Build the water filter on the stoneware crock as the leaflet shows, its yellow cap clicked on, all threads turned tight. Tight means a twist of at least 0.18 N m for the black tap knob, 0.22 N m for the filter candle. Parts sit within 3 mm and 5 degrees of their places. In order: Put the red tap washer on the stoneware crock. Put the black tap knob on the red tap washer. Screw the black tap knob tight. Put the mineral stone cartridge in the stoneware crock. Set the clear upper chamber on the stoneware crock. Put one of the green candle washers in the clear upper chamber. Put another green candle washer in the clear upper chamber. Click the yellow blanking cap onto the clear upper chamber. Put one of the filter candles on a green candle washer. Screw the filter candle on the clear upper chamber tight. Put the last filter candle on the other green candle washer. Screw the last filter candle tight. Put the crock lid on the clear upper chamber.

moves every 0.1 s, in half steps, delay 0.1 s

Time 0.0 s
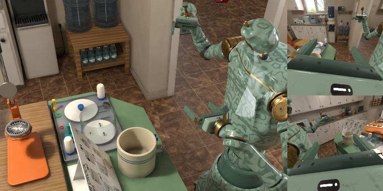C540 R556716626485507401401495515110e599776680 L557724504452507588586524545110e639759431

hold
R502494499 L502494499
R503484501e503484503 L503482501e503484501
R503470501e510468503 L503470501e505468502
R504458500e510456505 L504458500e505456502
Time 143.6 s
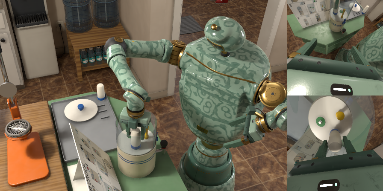C540 R499761497501600499599499483049e475698566 L582732474430567525534500594110e686726459

R501502502500392500500
R501502502501392502500
R501500502499392503500
R503500501500394500500
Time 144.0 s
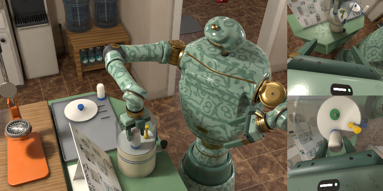C540 R499761497501600499578500562049e473706566 L582732474430567525534500594110e686726459

R501500502500394500500
R500500500500392500500
R501500502500392500500
R501500502498394501500
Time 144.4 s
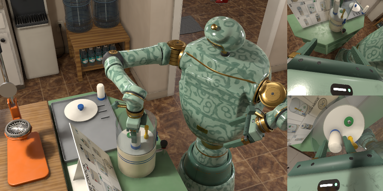C540 R499761497502600500506500600049e472714564 L582732474430567525534500594110e686726459

R501500502498392501500
R501500502501392502500
R502500499501392502500
R502500499500394500500
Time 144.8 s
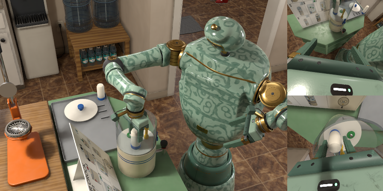C540 R499761497501600501430500572049e472721563 L582732474430567525534500594110e686726459

R501500502500394500500
R499500503500394500500e503524497
R500500500500422500500
R502500499500464500500
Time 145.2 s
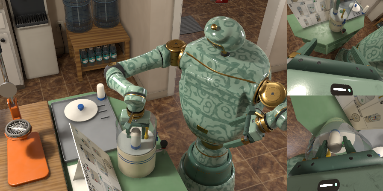C540 R499761497500600501400500501049e473727561 L582732474430567525534500594110e686726459

hold
R501500502500502500460
R501500502500502500460
R500498500500500500460
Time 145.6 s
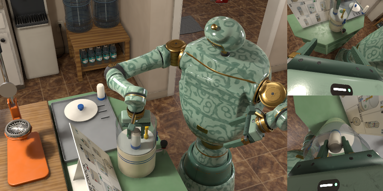C540 R499761497500600501400500493039e473728561 L582732474430567525534500594110e686726459

hold
hold
R501498502500530500500
R501498502500574500500
R500498500500600500500
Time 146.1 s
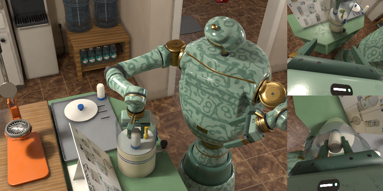C540 R499761497500600501400500502039e473727561 L582732474430567525534500594110e686726459

R500498500500608500500
R500498500500608500500
R500498500500608500500
R500498500500608500500
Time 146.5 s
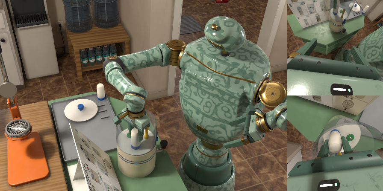C540 R499761497501600500432500573039e472719563 L582732474430566525534500594110e686726459

R500498500500608500500
R500498500500606500500
R500496500500606500500
R500496500500608500500
